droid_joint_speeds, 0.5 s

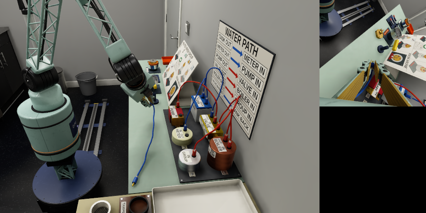R joints 40 28 117 44 57 -20, 612 -229 111, 24 56 -79, 72 45 54, 13. Torso joints 31. Camera 554 -1172 701, 10 83 -55, 99 -12 0

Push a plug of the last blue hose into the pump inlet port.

[-0.08, -0.11, 0.01, 0.06, -0.31, -0.56, 1.00, 0.000]
